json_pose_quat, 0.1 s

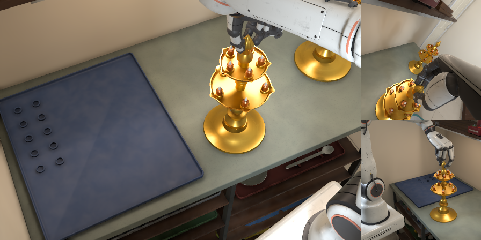R 503 -85 362, 2 0 -100, 15 -99 0, 21, tips 20 46 176, 34 87 177, 8 89 178, -14 61 79, -31 59 72. Base. Camera -40 506 1182, 46 -34 -82, -60 -80 -1
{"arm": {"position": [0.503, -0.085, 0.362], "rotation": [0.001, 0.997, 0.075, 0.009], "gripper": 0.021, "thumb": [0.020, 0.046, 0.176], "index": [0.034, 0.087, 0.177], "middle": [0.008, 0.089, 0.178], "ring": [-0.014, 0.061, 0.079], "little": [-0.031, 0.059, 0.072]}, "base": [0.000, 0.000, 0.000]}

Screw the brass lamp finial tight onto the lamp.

{"arm": {"position": [0.502, -0.086, 0.358], "rotation": [0.000, 0.998, 0.068, 0.003], "gripper": 0.007, "thumb": [0.028, 0.071, 0.168], "index": [0.031, 0.075, 0.173], "middle": [0.008, 0.075, 0.172], "ring": [-0.015, 0.061, 0.079], "little": [-0.030, 0.059, 0.073]}}
